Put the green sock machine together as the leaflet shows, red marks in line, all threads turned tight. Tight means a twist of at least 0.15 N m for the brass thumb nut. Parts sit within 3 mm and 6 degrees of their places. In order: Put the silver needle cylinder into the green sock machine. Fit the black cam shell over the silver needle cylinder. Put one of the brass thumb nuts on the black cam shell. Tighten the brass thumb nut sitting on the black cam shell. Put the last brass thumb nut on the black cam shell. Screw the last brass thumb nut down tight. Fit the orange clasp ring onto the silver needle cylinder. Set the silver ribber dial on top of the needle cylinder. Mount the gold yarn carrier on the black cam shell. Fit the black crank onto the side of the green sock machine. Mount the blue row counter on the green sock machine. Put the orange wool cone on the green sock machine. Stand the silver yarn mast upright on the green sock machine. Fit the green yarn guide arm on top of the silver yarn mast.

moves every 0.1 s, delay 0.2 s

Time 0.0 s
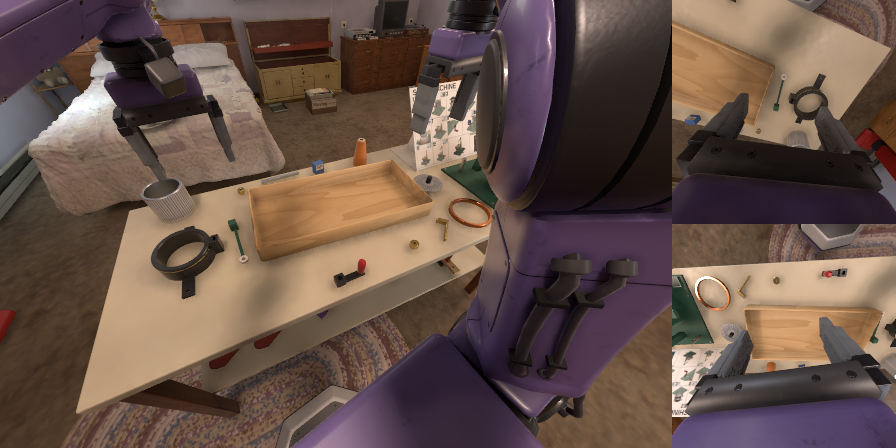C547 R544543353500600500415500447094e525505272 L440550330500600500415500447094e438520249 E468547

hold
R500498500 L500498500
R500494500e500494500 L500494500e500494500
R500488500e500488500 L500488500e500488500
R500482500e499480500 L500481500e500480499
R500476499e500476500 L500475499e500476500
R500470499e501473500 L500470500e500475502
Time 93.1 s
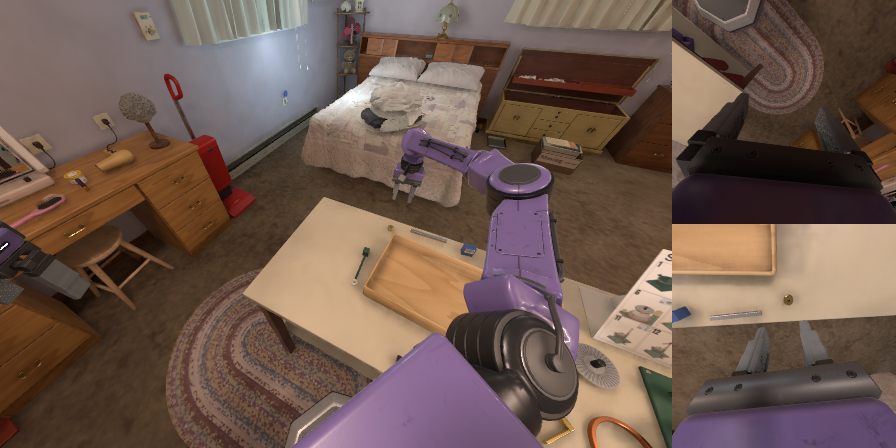C547 R558639409500600499406500534044e580565330 L380585290500600500400500491094e402514211 E468547

R496549501
R497533501
R498517500
hold
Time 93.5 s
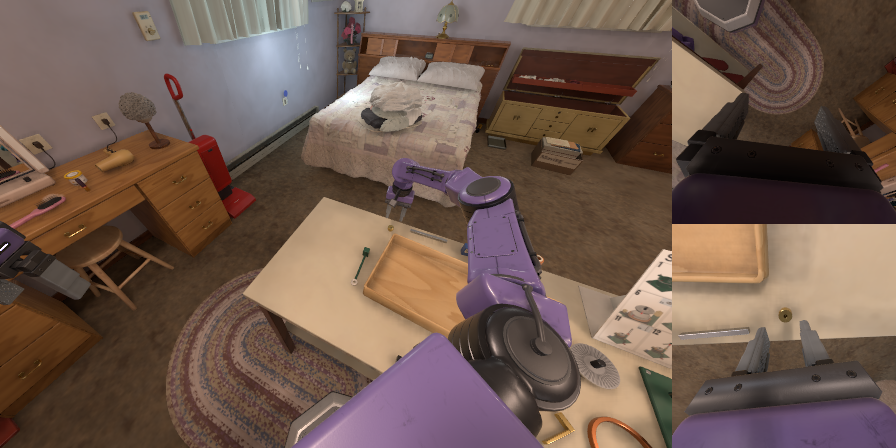C547 R556662409500600500406500533044e573575334 L380585290500600500400500491094e402514211 E468547

hold
hold
hold
hold
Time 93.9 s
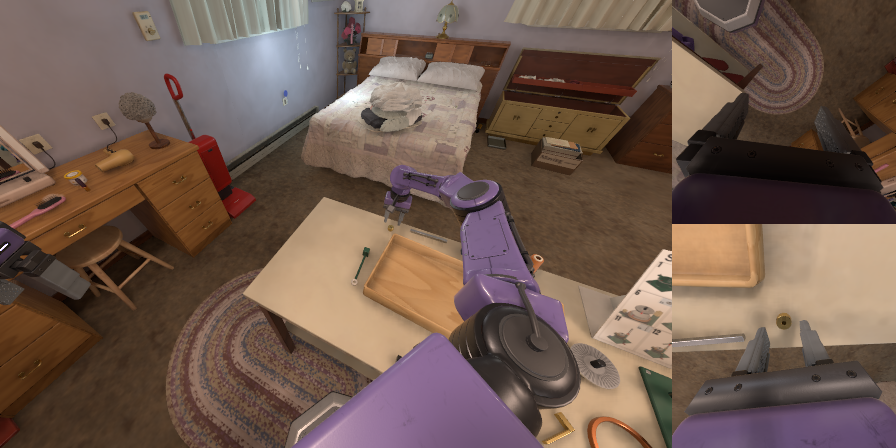C547 R555667409500600500406500533044e571577334 L380585290500600500400500491094e402514211 E468547

hold
R500505500500499500500
R500513500
R500523500
R499528500
R500525500
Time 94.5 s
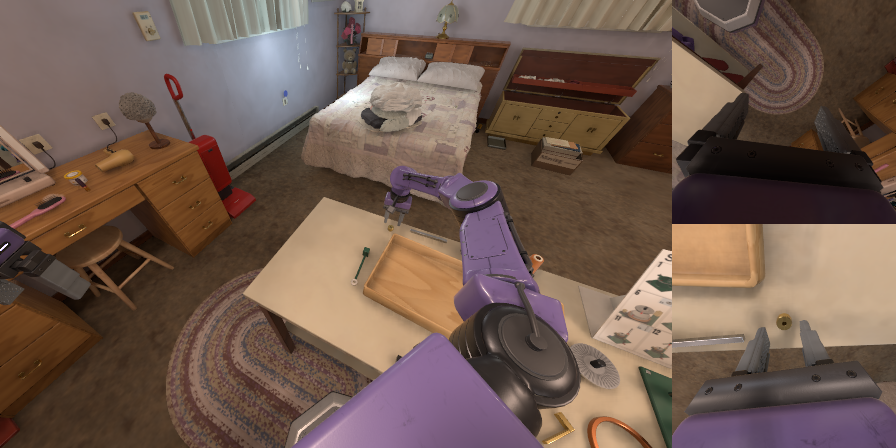C547 R556668409500600500405500532044e571578334 L380585290500600500400500491094e402514211 E468547

R499517500
R500508500
hold
hold
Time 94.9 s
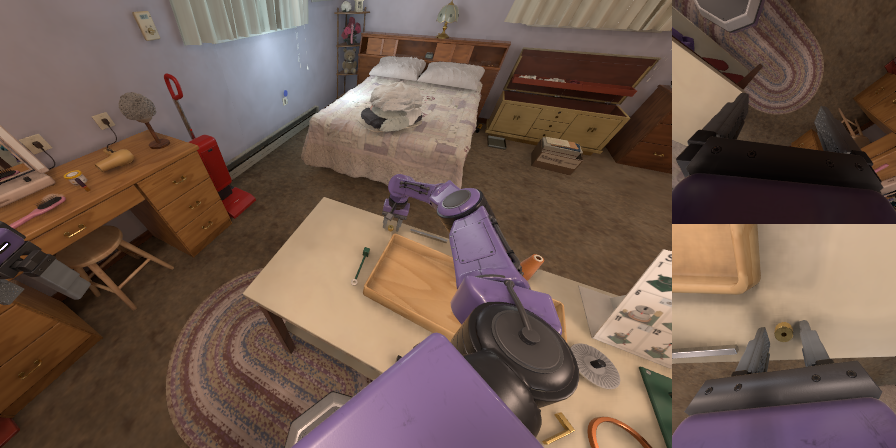C547 R556676409500600500405500532044e566583335 L380585290500600500400500491094e402514211 E468547

hold
R500500500500500500460
R500500500500500500460
R500500500500500500465
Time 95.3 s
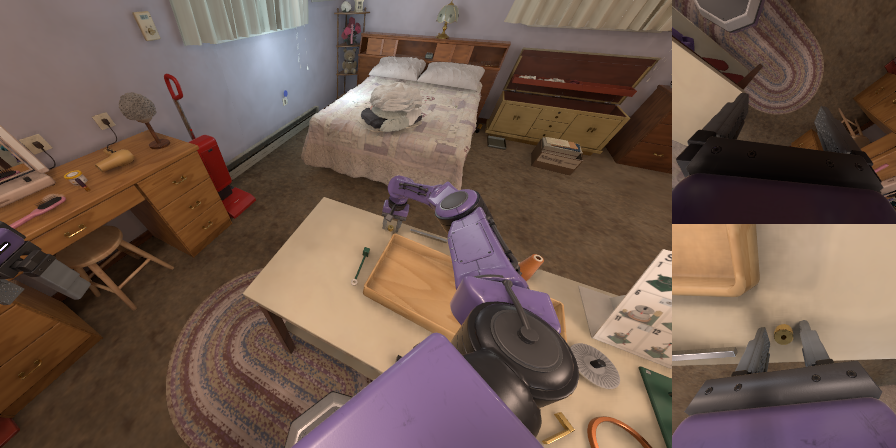C547 R555677409500600500405500532044e566584335 L380585290500600500400500491094e402514211 E468547

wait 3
R500494500500499500500
R501486500500497500500
R502476499500489500500
R503470498500478500500
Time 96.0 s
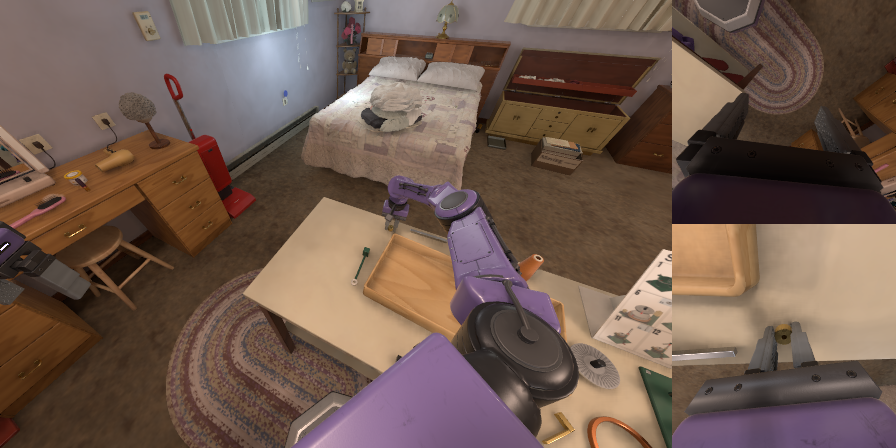C547 R555677409500600500405500532023e566584335 L380585290500600500400500491094e402514211 E468547

R505469497500466500500e521484494
R506471497499457500500e519489493
R506474497499452500500
R506474497499451500500
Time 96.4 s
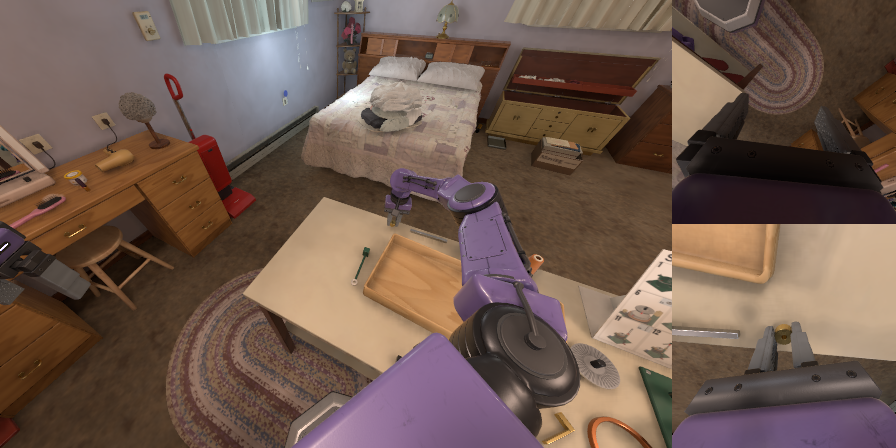C547 R556668409500600501401500511023e572578334 L380585290500600500400500491094e402514211 E468547

R506475497500451500500
R507474497500451500500
R507474497500450500500
R507474497500450500500
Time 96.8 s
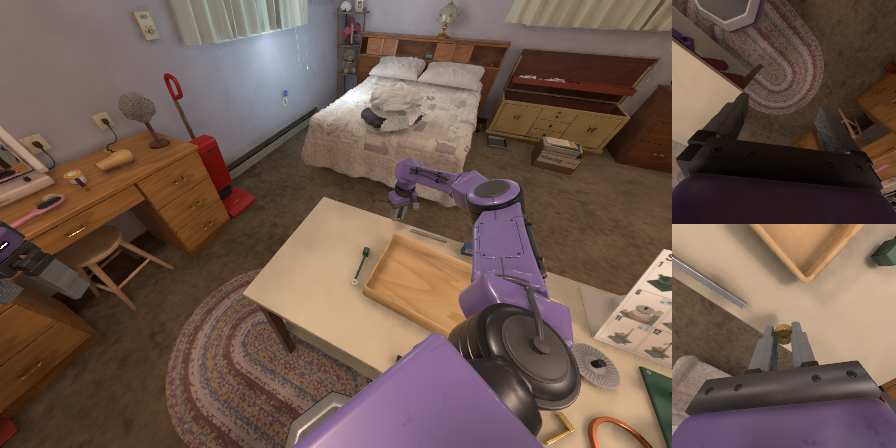C547 R558659408500600500410500456023e577574332 L380585290500600500400500491094e402514211 E468547

R506474497500450500500e513496494
R506474497500450500500e513498493
R506475497500450500500
R507475497500450500500
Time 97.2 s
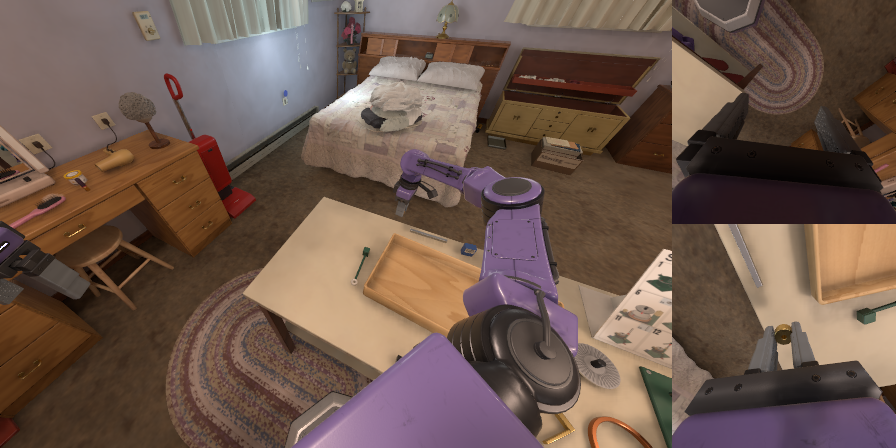C547 R561650407500600500451500413023e582572329 L380585290500600500400500491094e402514211 E468547

R506474497500450500500
R507474497500450499500
R507474497500450500500
R507474497500450500500
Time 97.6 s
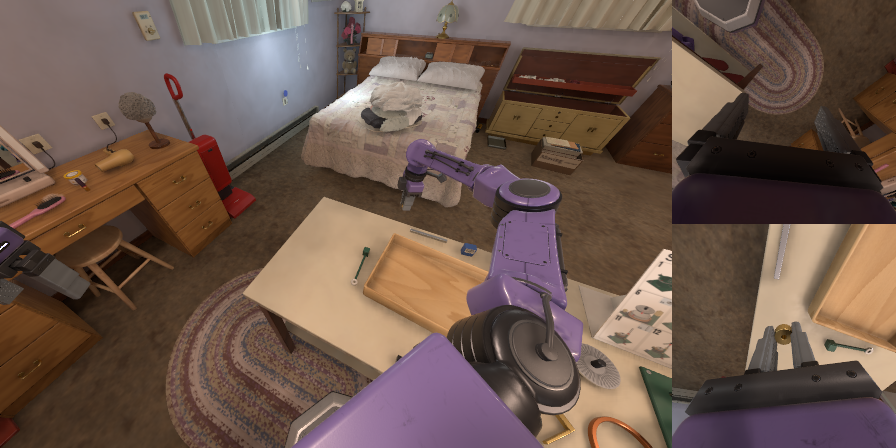C547 R563641406500600500508500400023e586571327 L380585290500600500400500491094e402514211 E468547

R507474497500451500500
R506474497500450500500
R506474497500450500500
R506474497500450500500
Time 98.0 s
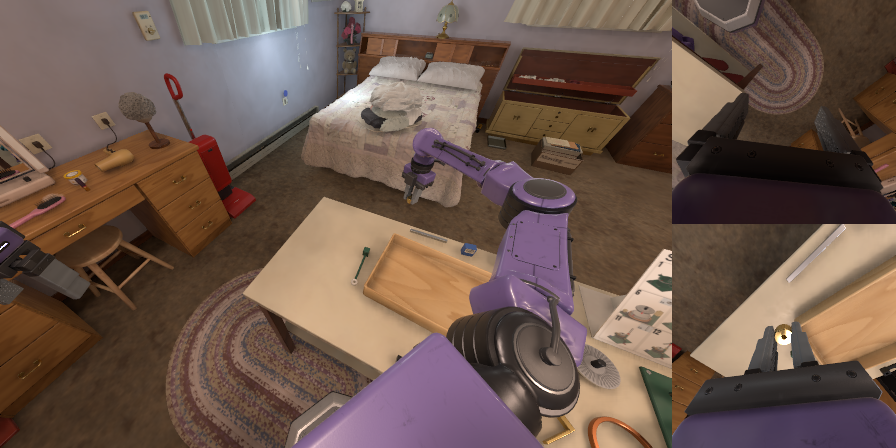C547 R565633405500600500562500422023e589569325 L380585290500600500400500491094e402514211 E468547

R506474497500450500500e504499498
R507475497500451500500e504500497
R507477497500455499500e503499498
R506480498500461500500e502500499
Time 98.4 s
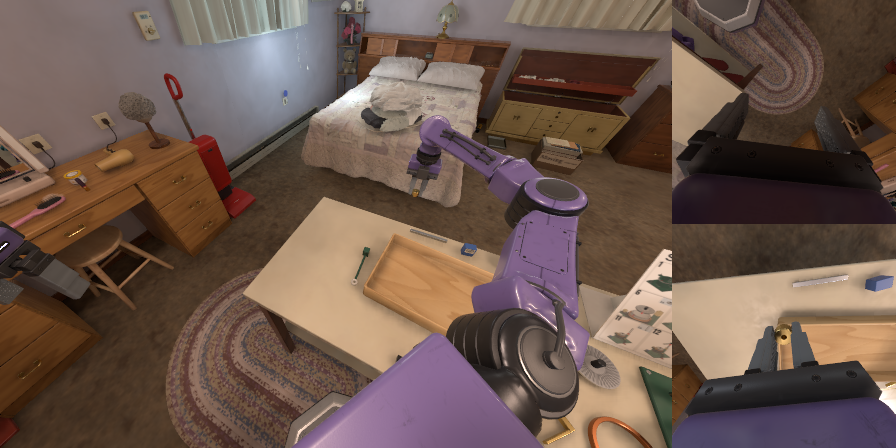C547 R567624404500600500595500470023e591568323 L380585290500600500400500491094e402514211 E468547

R503484499500471500500e501499498
R502490499500480500500
R501495499500489500500
hold
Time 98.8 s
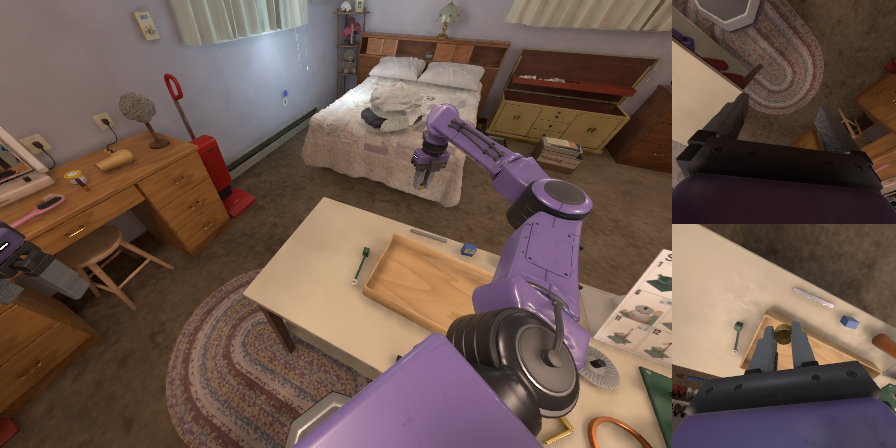C547 R569617403500600500598500518023e592568323 L380585290500600500400500491094e402514211 E468547

hold
hold
hold
B493500505
B481500514
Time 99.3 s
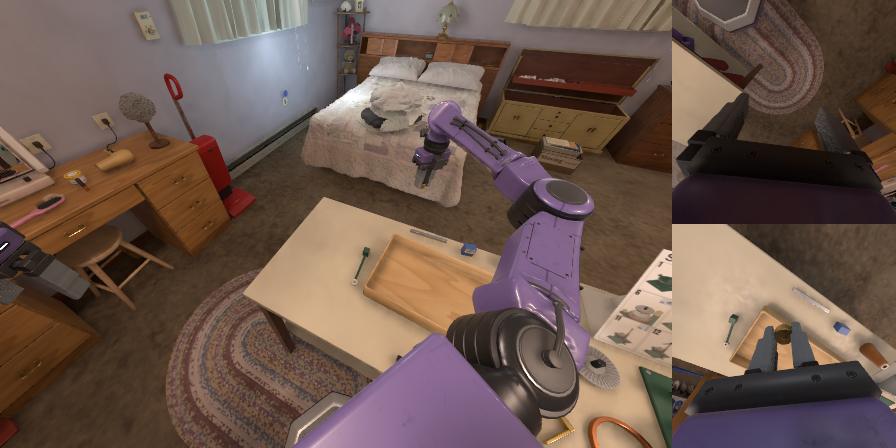C547 R570615403500600500596500528023e592568322 L380585290500600500400500491094e402514211 E468547

B467499525
R501496496 B455499534
R500496495 L501497493 B444498541
B437497546
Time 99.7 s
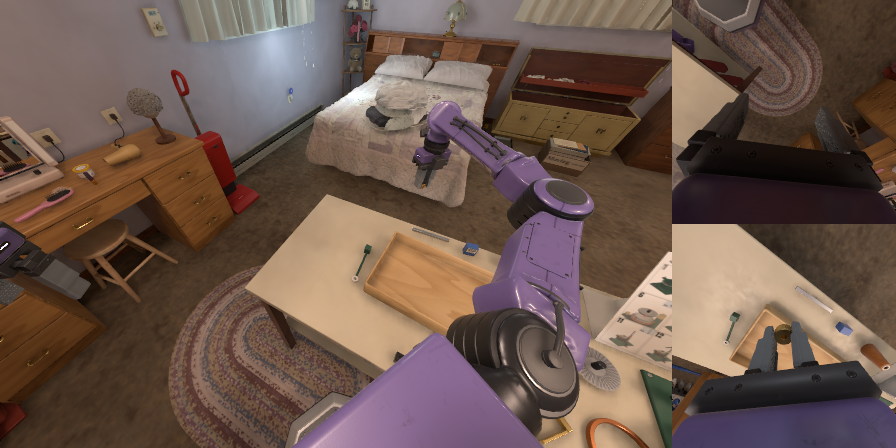C547 R570616402500600499596500527023e592568320 L380586290500600499400500491094e402514209 E468547

R500499499 B433497550
B433497549
R500500501 L501500500 B436497546
B442498543
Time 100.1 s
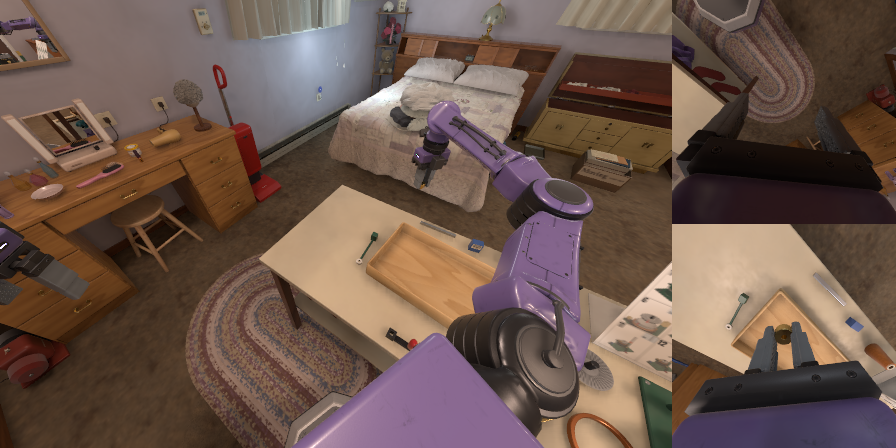C547 R569615403500600500596500527023e592568323 L379585290500600500400500491094e402514211 E468547

B451498535
R500501501 B462499527
R500502502 B476499519
R501502502 L499502505 B489500507
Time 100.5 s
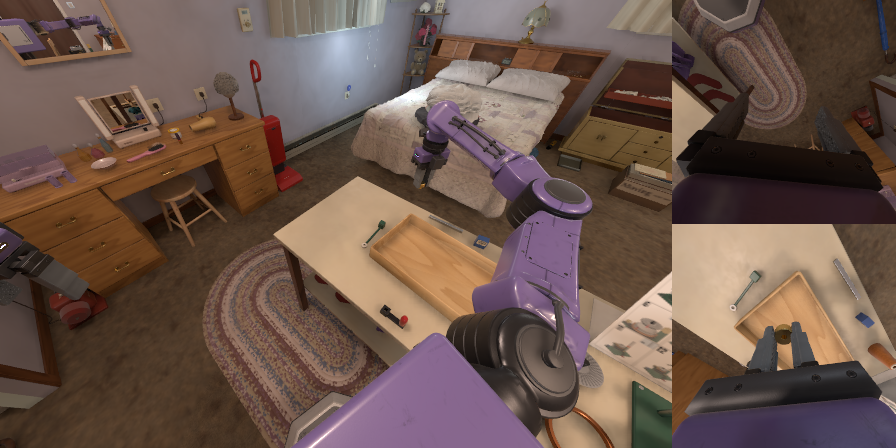C546 R569615404500600500596500527023e591568324 L379585290500600500400500491094e401514212 E468547

B498500498
B501500489
B501500481
B500500473
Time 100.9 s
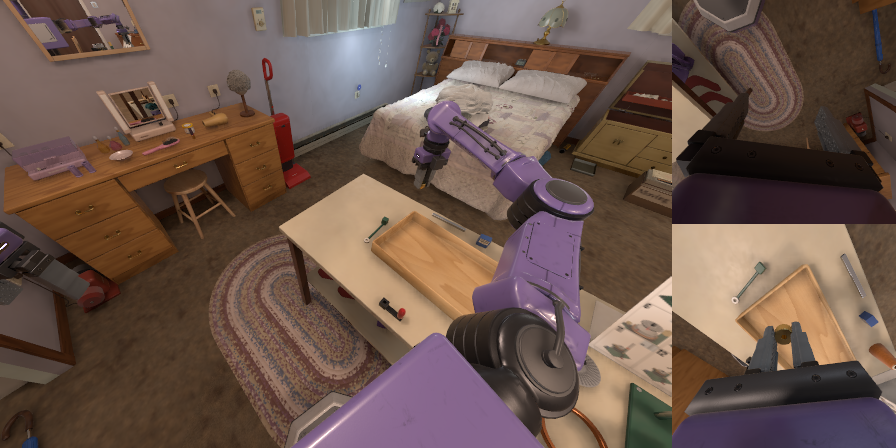C547 R570615403500600500596500527023e592568323 L379585291500600500400500491094e401514211 E468547

R503498498 L502498498 B500500465
B500500457
L501500501 B500500449
R501501501 B500500443
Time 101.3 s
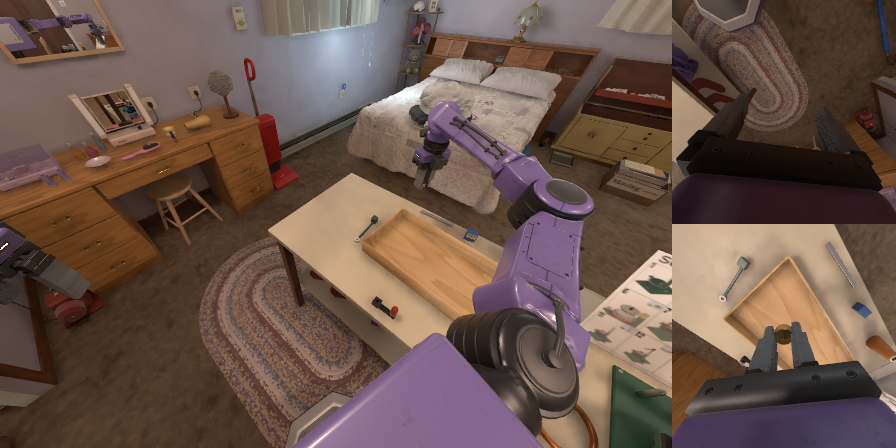C547 R570615403500600500596500527023e592568323 L380585291500600500400500491094e402514211 E468547

L501500501 B500500437
B500500432
L501499500 B500500426
R501499499 B500500422
